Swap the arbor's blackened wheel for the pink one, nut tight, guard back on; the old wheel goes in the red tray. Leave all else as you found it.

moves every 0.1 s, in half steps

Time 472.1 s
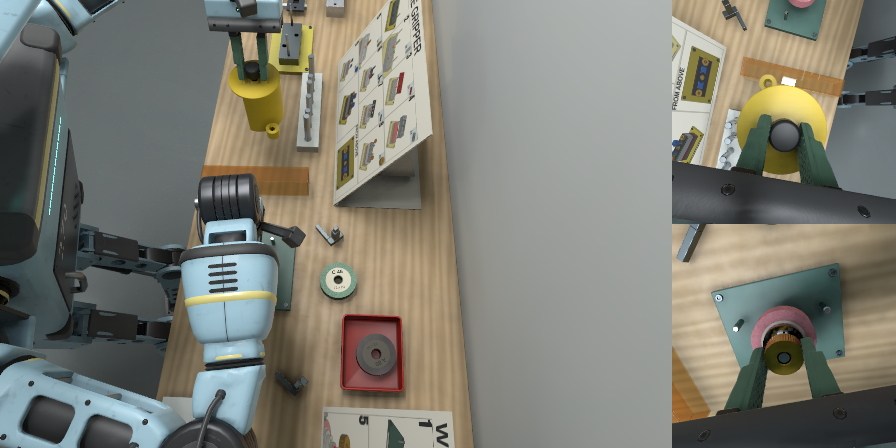C566 R467675313500600500496500400034e468628236 L466634382500594466400500501027e421619450

R500500500500516500500
R500500500500516500500
R500500500500518500500
R500500500500518500500
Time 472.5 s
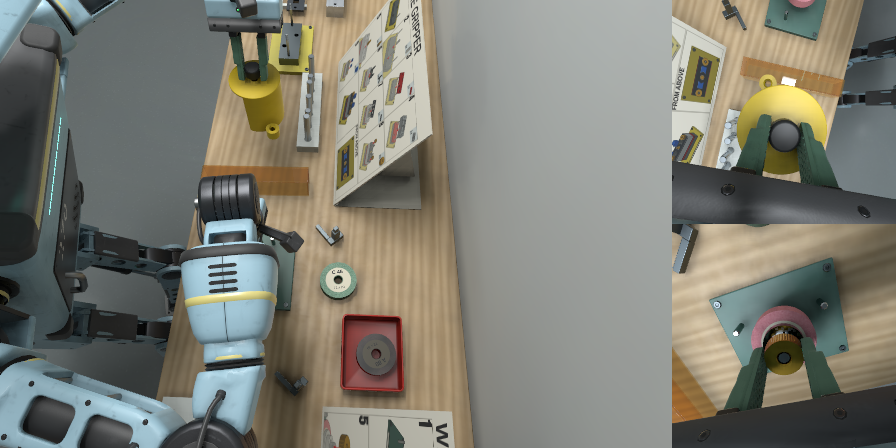C566 R467675313500600500486500401034e468628236 L466634382500594466400500501027e421619450

R500500500500496500500
hold
hold
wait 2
R500500500500498500520
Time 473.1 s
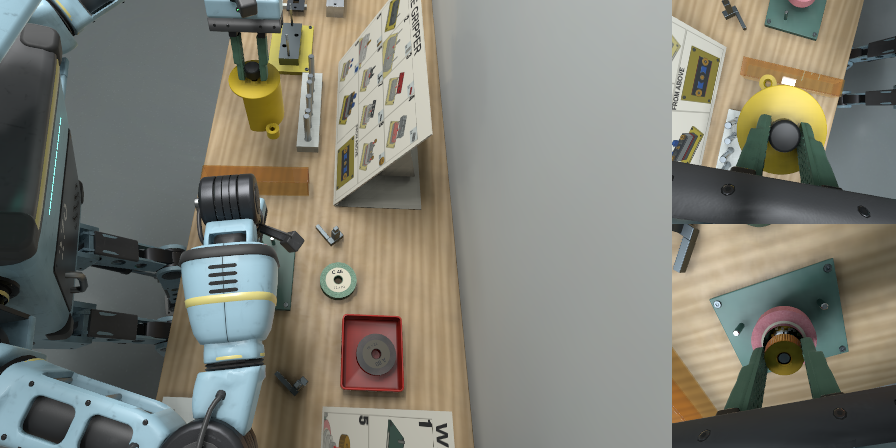C566 R467675313500600500488500401034e468628236 L466634382500594466400500501027e421619450

hold
hold
hold
R500492500
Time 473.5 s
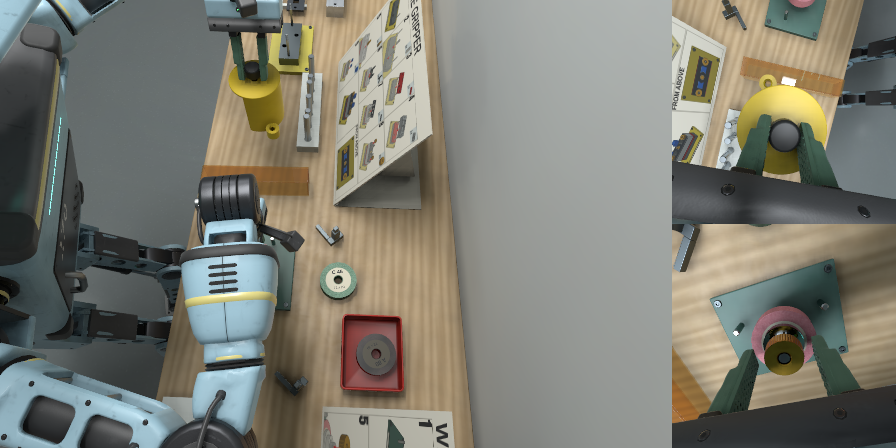C566 R467675313500600500489500401054e468628236 L466634382500594466400500501027e421619450

R501472498500500496500
R504452491499500491500
R509438473498500488500
R514436456497500486500 L499498491
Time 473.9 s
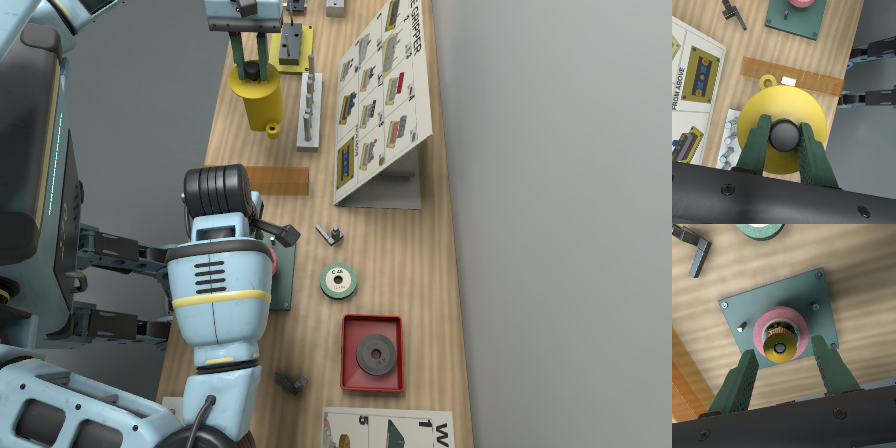C566 R468665310506600500489501401054e467623234 L466634382500594466400500501027e421619450

R518450438497500486500 L498500467500502500500
R521470427497500486500 L499502439500504500500
R521484422498500488500 L499502411500506500500
R521488422498500488500 L499502396500508500500
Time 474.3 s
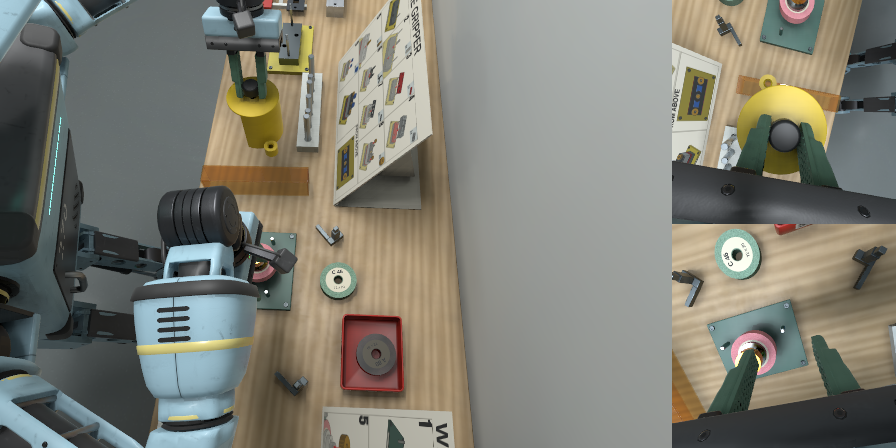C566 R473658295516599499489500401054e461619221 L466635370498594466400500504027e427619443

R521488420498500488500e450494430 L499502392500508500500
R521490420498500488500e444492430 L497502391498508499500
R521490422498500488500e444502436 L497502389499508497500
R521488422498500488500e442504442 L497502389499508497500
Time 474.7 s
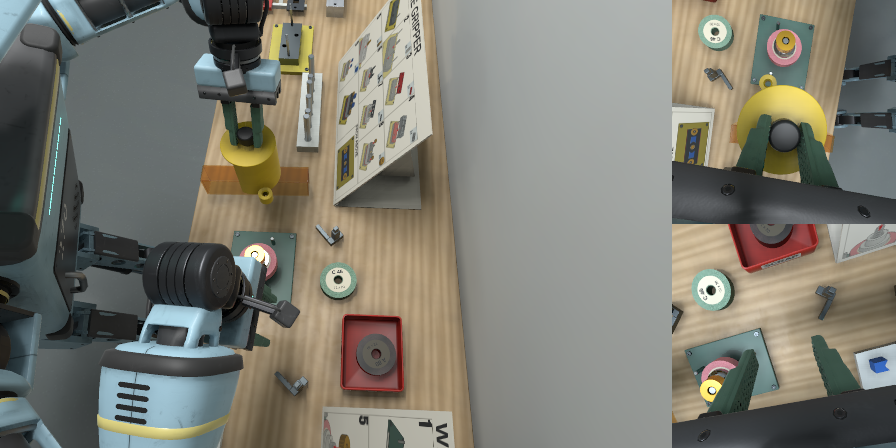C566 R478655278525597498489500401054e449619205 L467635345497594466401500510027e439617426

R521490420498500488500 L499504392500508500500
R521490422498500488500 L498506393500506500500
R520490424498500488500 L498512398498506499500
R520488430498500488500 L497520410498506499500
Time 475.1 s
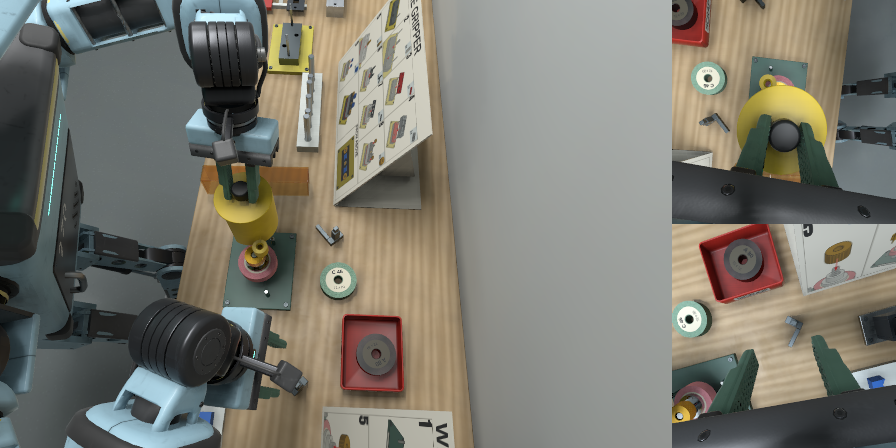C566 R483653260533594497489500401054e435620194 L467637321495594466401500516027e446615407

R514492445499500493500 L498542441498504499500
R509494467500500496500 L500560472498502499500
R505496487 L500568494e502532501
L500564500e500530511
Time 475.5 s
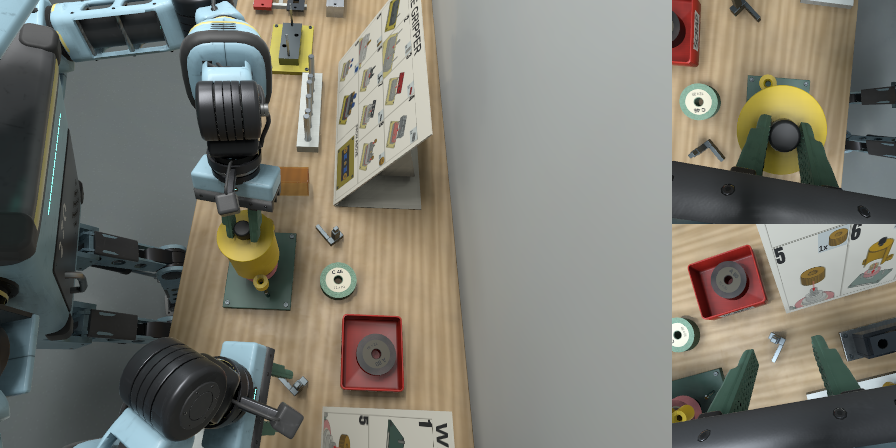C566 R485651252537593496489500401054e428620189 L467649313494594466402500518027e448621401

L499554502
L499540502
L500516500
hold
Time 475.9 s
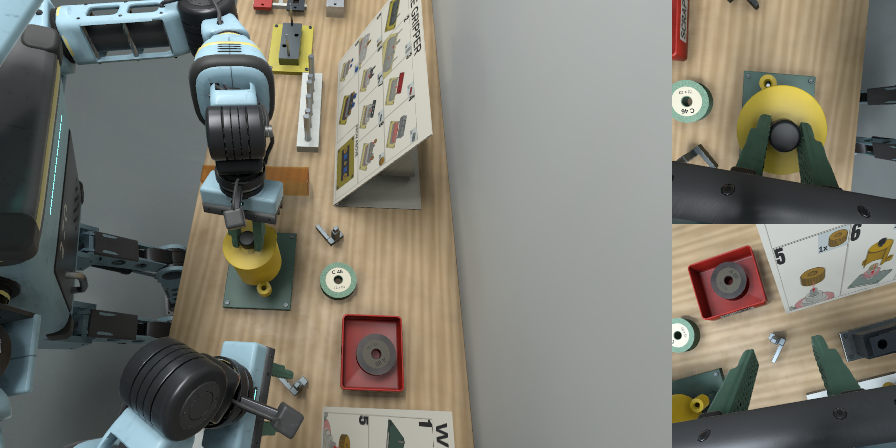C566 R485651252537593496489500401054e428621189 L467658313494594466402500517027e448626403

hold
L500508500
L502518501
L501522503
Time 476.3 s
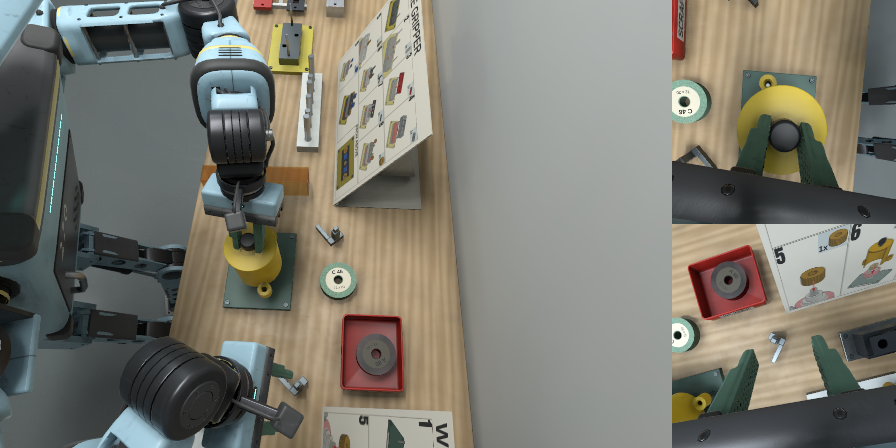C566 R485651252537593496489500401054e428621189 L467661313494594466402500518027e448627403

L499522502
L497522501
L500520500
L500520500
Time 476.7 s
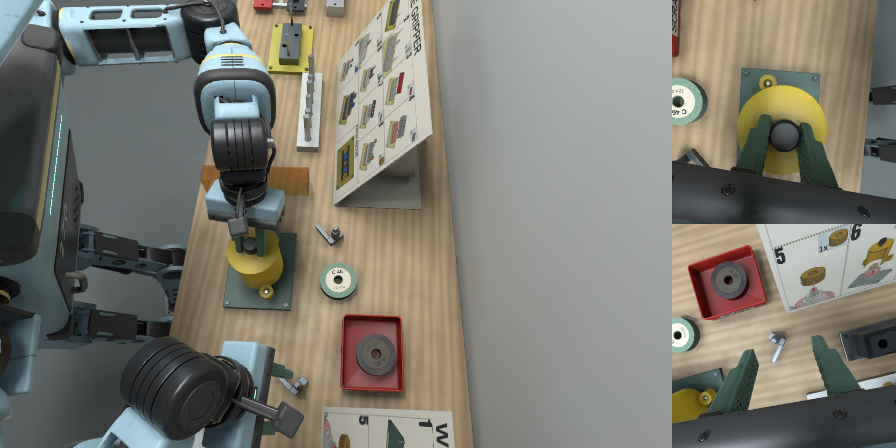C566 R485651252537593496489500401054e428621189 L467665313495594466402501518027e447630403

L500520500
L499512502
L499504502
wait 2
L500498500500500500500
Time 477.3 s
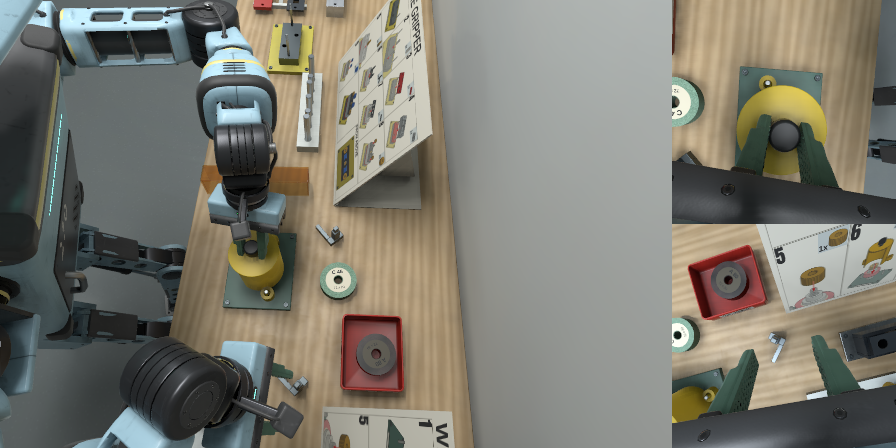C566 R485651252537593496489500401054e428621189 L467668313494594465402501518027e447631403

hold
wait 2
L500500500500500500533
hold
hold
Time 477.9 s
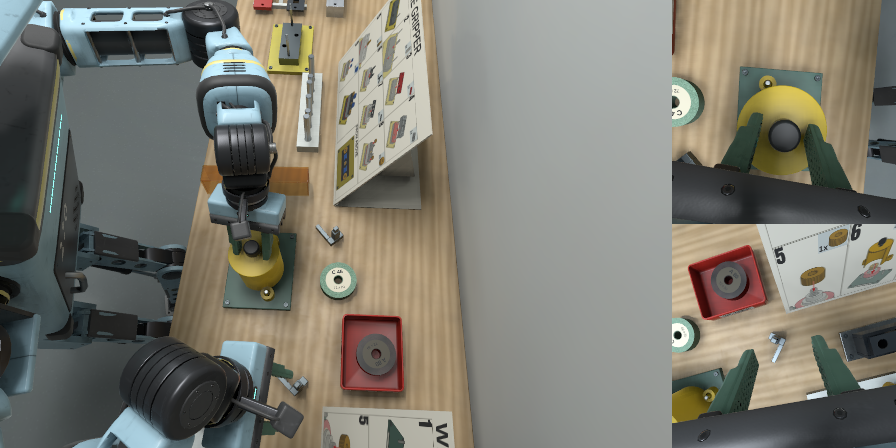C566 R485651252537593496489500401054e428621189 L467668313494594465402501518049e447631403

hold
hold
hold
L501492503
L501472507
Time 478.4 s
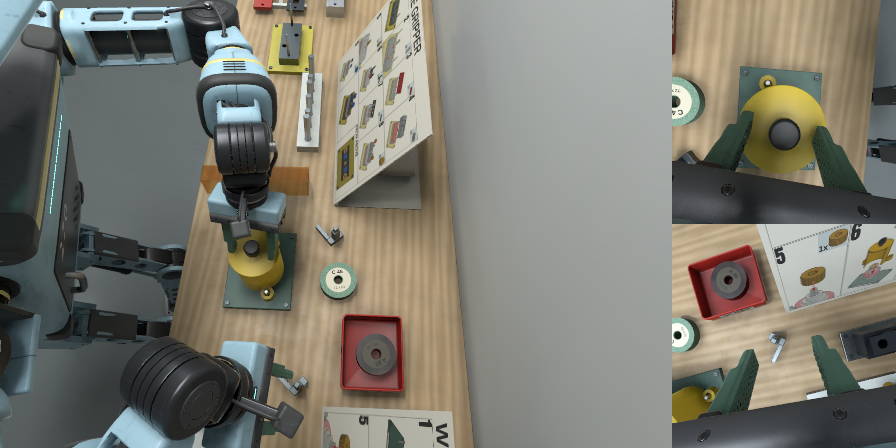C566 R485651252537593496489500401054e428621189 L467666313494594465402500518060e447631403

L501448513503500499500
L501428518
L504414521500500500500
L507408526
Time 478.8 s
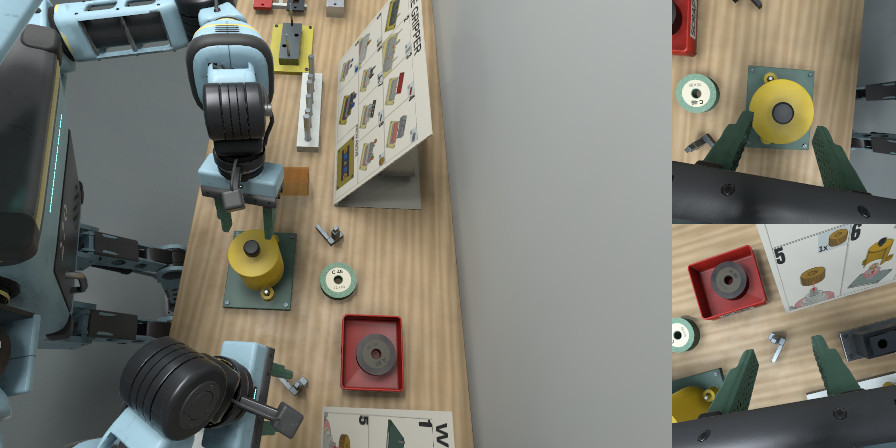C566 R485651252537593496489500401054e428621189 L467649317495594466402501518060e447623405

L505414526
L503436519
L502460512e497472503
L502482505
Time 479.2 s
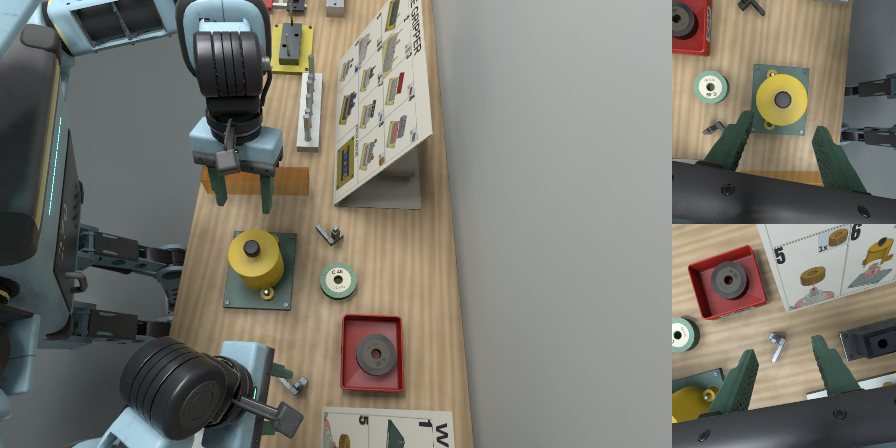C566 R485651252537593496489500401054e428620189 L468637321495594466402501518060e446615406

hold
hold
hold
hold
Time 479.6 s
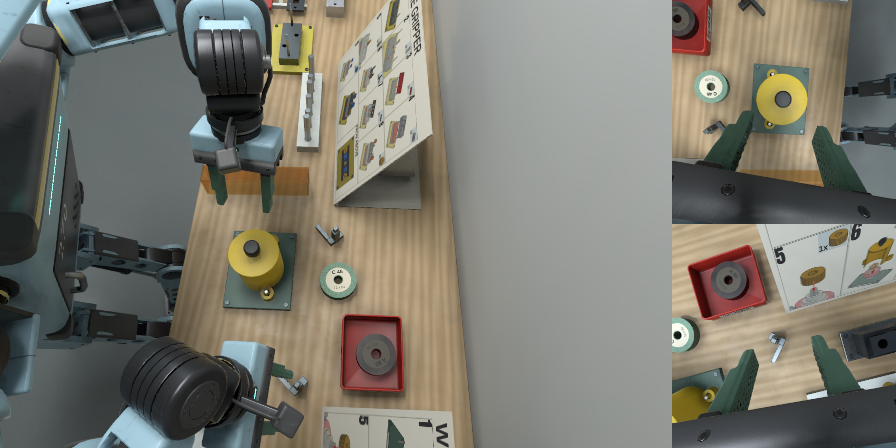C566 R485651252537593496489500401054e428620189 L468637321495594466402501518060e446615406

hold
hold
hold
hold
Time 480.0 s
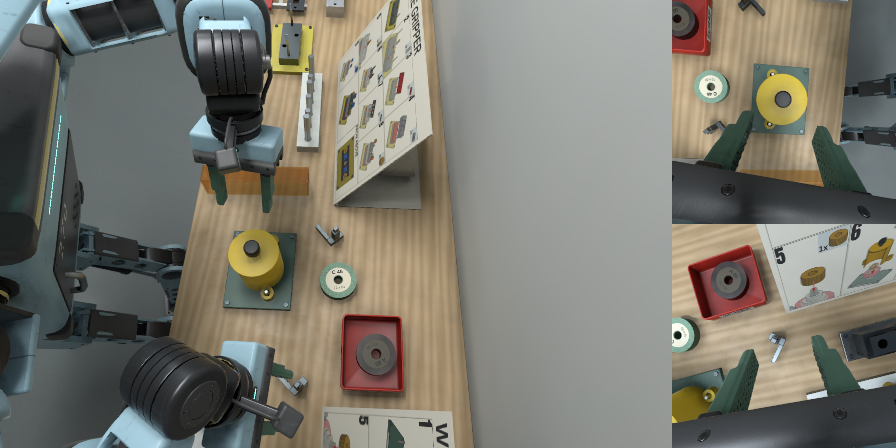C566 R485651252537593496489500401054e428620189 L468637321495594466402501518060e446615406

done
